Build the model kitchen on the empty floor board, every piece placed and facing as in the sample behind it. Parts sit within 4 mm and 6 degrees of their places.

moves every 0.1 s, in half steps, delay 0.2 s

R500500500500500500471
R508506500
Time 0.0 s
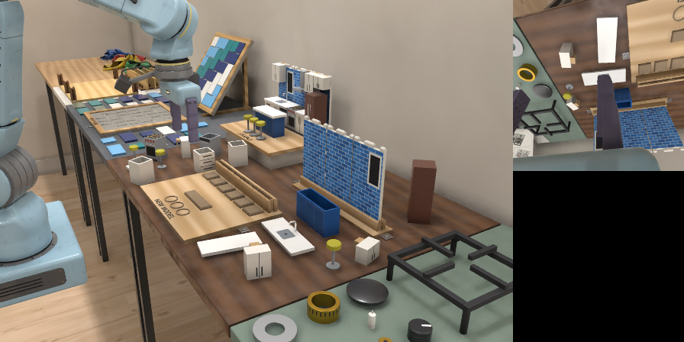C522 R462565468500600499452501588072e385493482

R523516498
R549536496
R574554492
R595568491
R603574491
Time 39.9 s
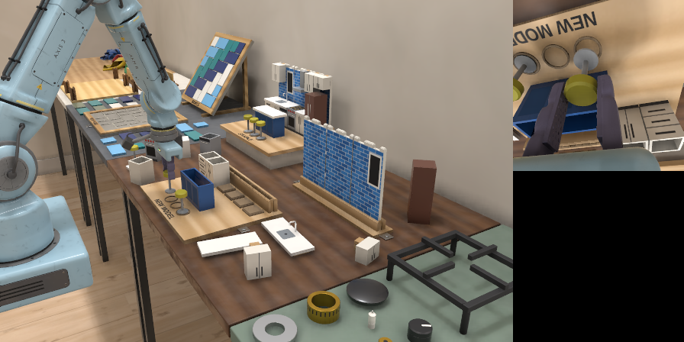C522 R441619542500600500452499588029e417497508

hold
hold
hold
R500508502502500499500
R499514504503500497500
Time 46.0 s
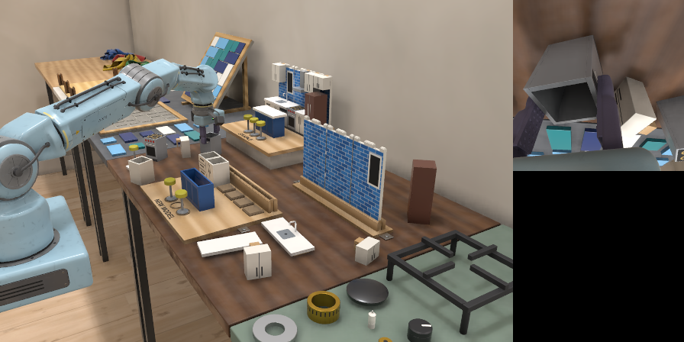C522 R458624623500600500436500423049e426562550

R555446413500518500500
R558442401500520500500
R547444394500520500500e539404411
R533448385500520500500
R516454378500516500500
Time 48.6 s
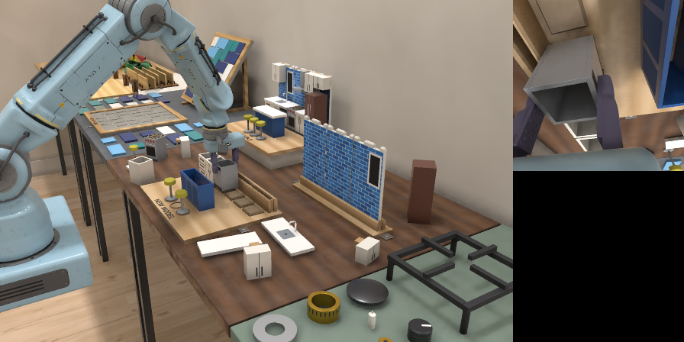C522 R473621550501600500412501452049e443513500

hold
R502502500
hold
hold
R500500500
hold
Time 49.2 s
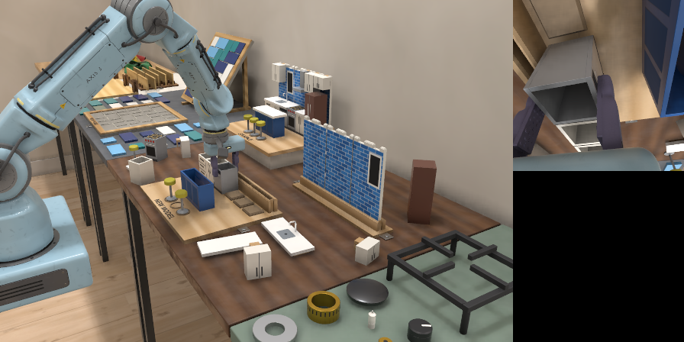C522 R473623550500600500412500452049e444514501

hold
hold
R500500500500500500510
hold
hold
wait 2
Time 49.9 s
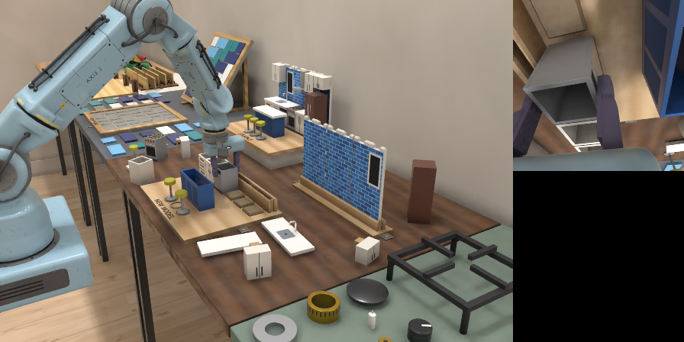C522 R473623550501600500412501452058e444513500

R498500500
R496492499
R496474499
R496460501
R495456505500498500500
R484466521500494500500
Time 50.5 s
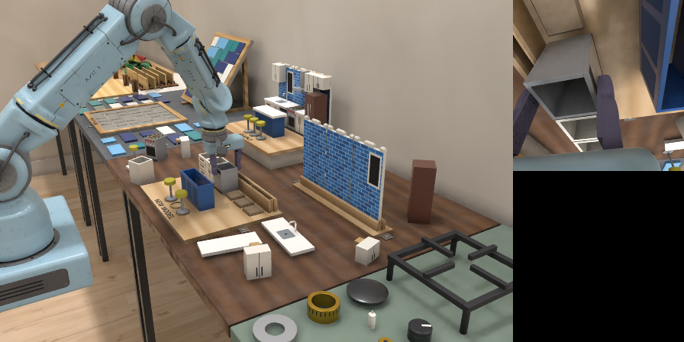C522 R472619550501600500412501452059e442510499

R462484546500490500500
R438494573500484500504
R423498594500480500500
R412498606500478500500
R409498609498476500500
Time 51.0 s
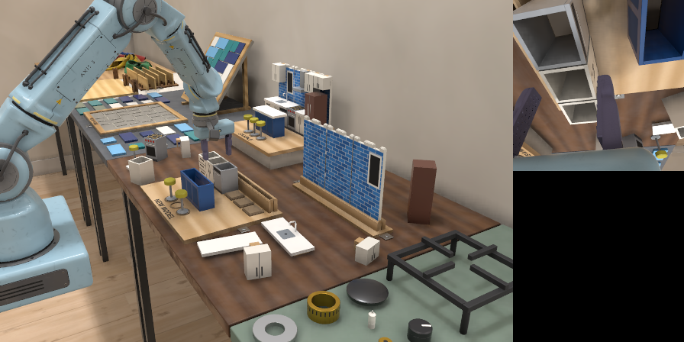C522 R464613559501600501416501446062e437509503

R412498606498476500500
R409498607500478502500
R409498607501478502500
R412498606500476500500
R414498604500476500500
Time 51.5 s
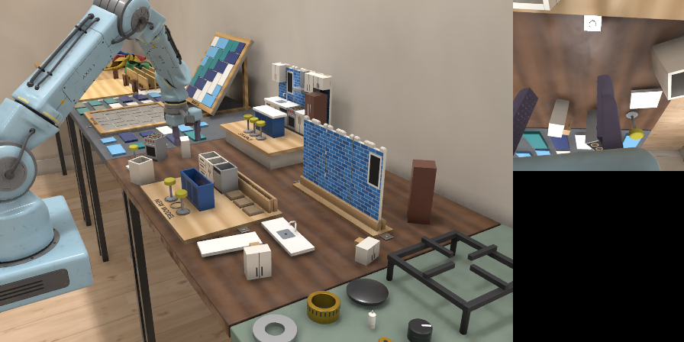C522 R440612588500600500430500429063e428515522

R420498595500480500500
R435502577502484500500
R459512547502490500500
R482516524
R496510507500498500500
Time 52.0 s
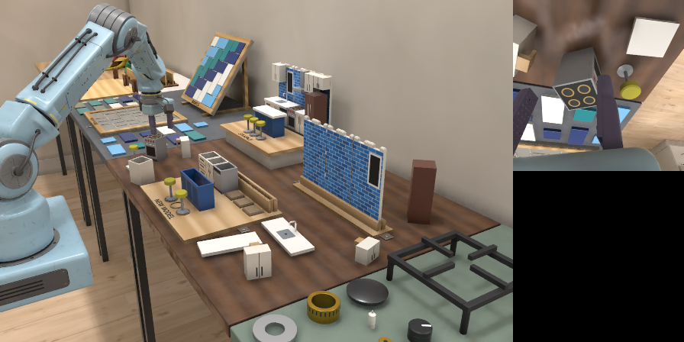C522 R417612615500600500446500416063e415528542

R500502502
hold
hold
R491504504
R483508510
